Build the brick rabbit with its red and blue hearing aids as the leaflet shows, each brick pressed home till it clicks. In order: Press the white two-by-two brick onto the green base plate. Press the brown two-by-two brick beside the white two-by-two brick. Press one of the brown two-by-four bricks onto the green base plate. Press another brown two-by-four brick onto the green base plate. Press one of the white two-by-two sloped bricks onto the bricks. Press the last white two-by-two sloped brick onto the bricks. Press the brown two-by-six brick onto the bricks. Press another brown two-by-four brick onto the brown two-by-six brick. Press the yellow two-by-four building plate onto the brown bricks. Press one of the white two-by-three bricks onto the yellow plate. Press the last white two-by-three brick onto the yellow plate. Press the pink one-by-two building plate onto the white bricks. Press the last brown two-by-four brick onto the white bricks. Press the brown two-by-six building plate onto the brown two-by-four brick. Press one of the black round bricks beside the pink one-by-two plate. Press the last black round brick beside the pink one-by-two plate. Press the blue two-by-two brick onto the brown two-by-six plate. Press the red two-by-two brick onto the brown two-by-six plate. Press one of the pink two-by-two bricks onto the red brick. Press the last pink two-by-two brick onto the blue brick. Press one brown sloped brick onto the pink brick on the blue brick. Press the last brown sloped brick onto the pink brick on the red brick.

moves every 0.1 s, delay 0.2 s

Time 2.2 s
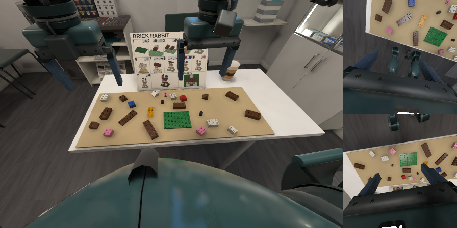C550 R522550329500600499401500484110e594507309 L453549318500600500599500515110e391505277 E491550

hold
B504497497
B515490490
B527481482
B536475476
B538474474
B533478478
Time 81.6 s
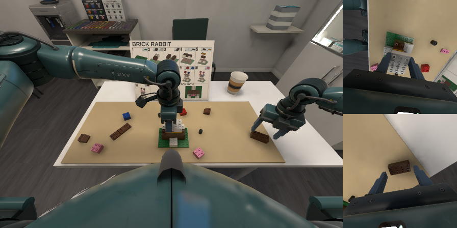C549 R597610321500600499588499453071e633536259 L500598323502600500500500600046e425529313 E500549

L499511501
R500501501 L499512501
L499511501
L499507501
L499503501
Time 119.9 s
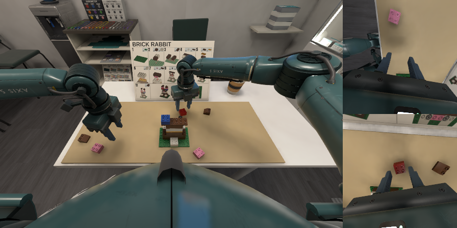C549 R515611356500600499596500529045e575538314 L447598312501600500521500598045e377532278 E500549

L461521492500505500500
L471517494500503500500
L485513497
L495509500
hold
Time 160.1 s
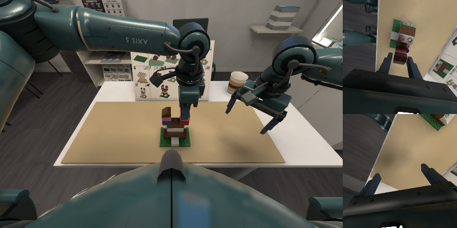C549 R563584316500600499429501571110e626532276 L513579322501600499500501600039e438515313 E500549

L488477499500500500540
L472482498500500500540
L457493496500500500540
L449504496500500500540
L448509496500500501540
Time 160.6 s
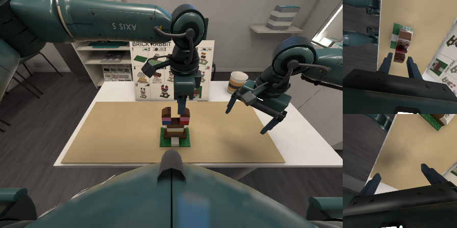C549 R563584316500600499429500571110e626532276 L504571321501600499500501600039e427512310 E500549

L448512495500500501540
L448512495500500500540e452507478
L447512495500500500540
L448511496500500501540
L448511496499500501534
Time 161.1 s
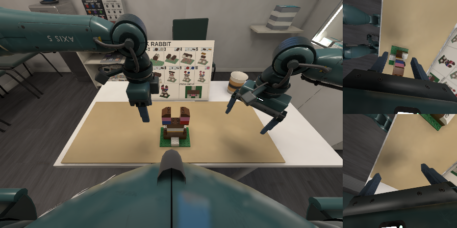C549 R563584316500600499429500571110e626532276 L477576319501600500500500600071e401516299 E500549

L448511496
L452511495
L458510496
L470506498
L481504498
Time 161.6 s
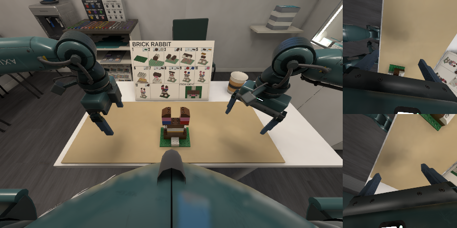C549 R563584316500600499429501571110e626532276 L451582317501600500500500600110e381524282 E500549

L492502499e496498493
hold
hold
L500500500
hold
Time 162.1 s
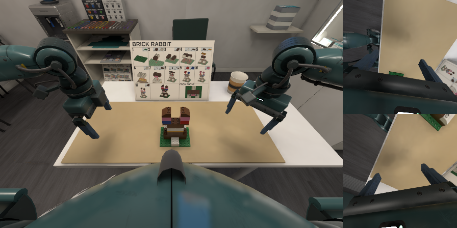C549 R563584316500600499429501571110e626532276 L444583316501600500500500600110e378525278 E500549

hold
hold
hold
hold
hold
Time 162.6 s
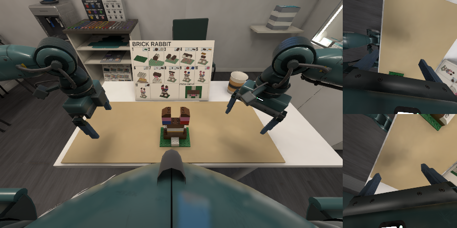C549 R563584316500600499429501571110e626532276 L444583316500600500500500600110e378525278 E500549

hold
hold
hold
hold
hold
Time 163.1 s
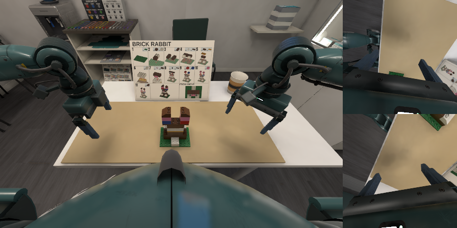C549 R563584316500600499429501571110e626532276 L444583316500600500500500600110e378525278 E500549

done
